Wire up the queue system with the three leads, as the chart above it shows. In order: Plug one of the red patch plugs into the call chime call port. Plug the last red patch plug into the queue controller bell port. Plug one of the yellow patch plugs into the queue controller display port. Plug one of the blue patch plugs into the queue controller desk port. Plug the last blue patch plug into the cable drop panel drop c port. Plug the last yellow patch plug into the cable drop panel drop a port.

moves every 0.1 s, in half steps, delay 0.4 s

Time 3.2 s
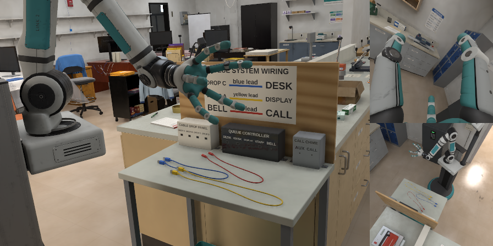C515 R516529452573507432435538434158t500410647i585472647m553573647r447573647l415472647e409443488

R498542498e502540500
R500538498e500540500
R500536498e498540500
R500536500e498540500
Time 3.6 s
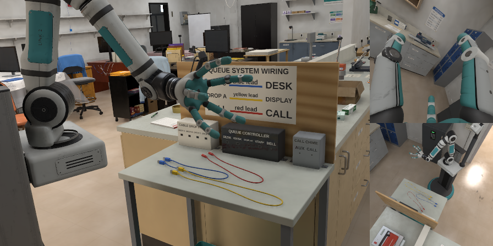C515 R516538452573507432435538434158t500410647i585472647m553573647r447573647l415472647e409452488

R500540500e500540500
R500536498e494540499
R498526498e486536497
R498514498e490522499
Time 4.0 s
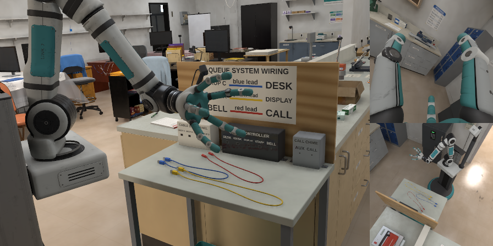C515 R516548452573507432435538434158t500410647i585472647m553573647r447573647l415472647e409463488

hold
hold
hold
hold
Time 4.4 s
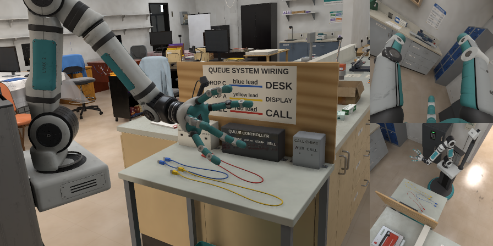C515 R516553452573507432435538434158t500410647i585472647m553573647r447573647l415472647e407470488

hold
R508502521500494500500t500503500i497501500m498498500r502498500l503501500
R516506545500490502500t500506500i494502500m496495500r504495500l506502500
R518512565500486504500t500509500i491503500m495493500r505493500l509503500
R517518577500482504500t500510500i491503500m494492500r506492500l509503500
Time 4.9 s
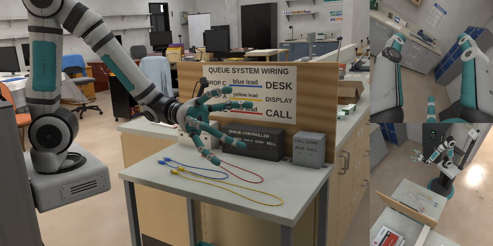C515 R516554452573507432435538434158t500410647i585472647m553573647r447573647l415472647e407470488

R512524589506480501500t500509500i490503500m494491500r506491500l510503500
R509528596514482501500t500507500i490503500m494491500r506491500l510503500
R507528594524490496500t500506500i490503500m494491500r506491500l510503500
R504524588532496493500t500505500i490504500m494491500r506491500l510504500
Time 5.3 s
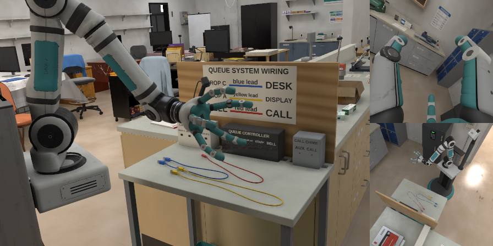C515 R519555461577508437439537430152t500416647i579474647m549568647r451568647l421474647e409470489

R503522576535500493500t500506500i490504500m494491500r506491500l510504500
R502518562535504493500t500507500i490504500m493491500r507491500l510504500
R501516552535508491500t500508500i489503500m493491500r507491500l511503500
R500514548535510491500t500509500i489503500m493491500r507491500l511503500
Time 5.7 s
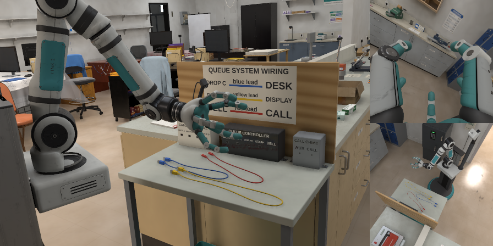C515 R521561482584513447447545428128t500426647i568478647m542558647r458558647l432478647e413471493

R500514544533512493500t500509500i489503500m493491500r507491500l511503500
R502514540533512493500t500509500i489504500m493490500r507490500l511504500
R501512536533514491500t500508500i489504500m493490500r507490500l511504500
R499510534533514491500t500509500i488504500m493490500r507490500l512504500
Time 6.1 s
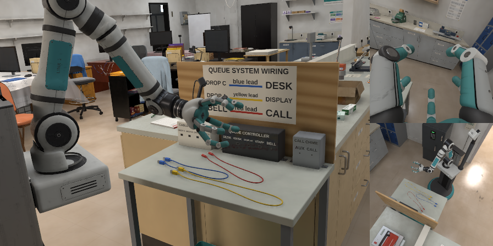C515 R522566498583522449449568447103t500436647i554482647m533546647r467546647l446482647e416472498

R499510534533516493500t500510500i488504500m493490500r507490500l512504500
R499508532532516493500t500511500i488504500m493490500r507490500l512504500
R501508530532516493500t500512500i489503500m495493500r505493500l511503500
R501510530532518493500t500512499i494502499m496495499r504495499l506502499
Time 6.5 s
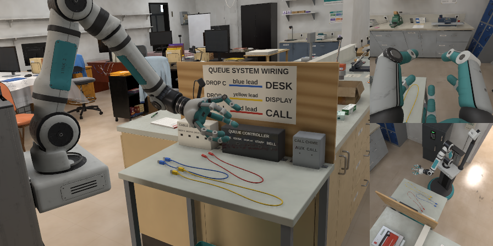C515 R522569508579530447450581471078t500446647i542487647m526535647r474535647l458487647e418473502

R501508528532520493500t500511499i496501499m497496499r503496499l504501499
R498508526532520493500t500511500
R498508524532520493500t500505498i490503496m494492496r506492496l510503496
R500508524529520491500t500499500i499500500m500499500r500499500l501500500
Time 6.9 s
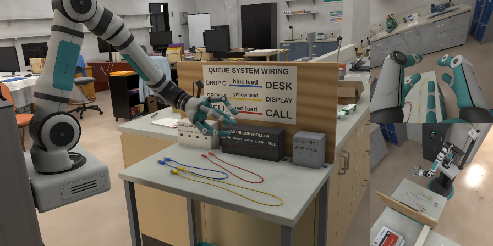C515 R522571515575538446452588495055t500458647i530490647m519526647r481526647l470490647e420474504

R500506524530520493500t500501500
R500506524530520493500t500502500i499500500m499499500r501499500l501500500
R500506524530522493500t500512496i485505493m491488493r509488493l515505493
R498508524530522493500t500501501i501500501m501501501r499501501l499500501
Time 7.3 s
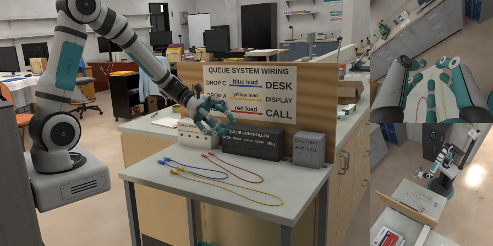C515 R522574522568548445460588526036t500471646i523492645m514520645r486520645l477492645e422476508

R498508522530522493500t500501500i501500500m500500501r500500501l499500500
R498506522528522495500t500496502i510497504m506508504r494508504l490497504
R500506522528524495500t500499501
R500506520528524495500
